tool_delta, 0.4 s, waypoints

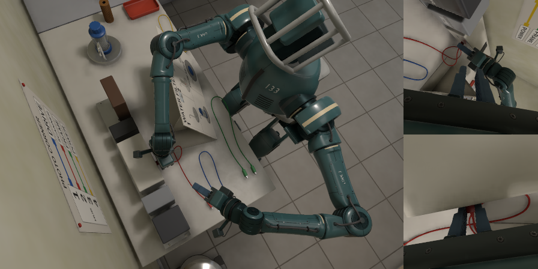R -84 1077 279, -9 99 -5, -49 1 87, 16. L 55 925 149, -69 51 52, -49 -85 19, 18. Base. Camera 1134, 7 94 34, 100 -7 0

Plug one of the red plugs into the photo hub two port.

R499500500500500500515 L500500500500500500500
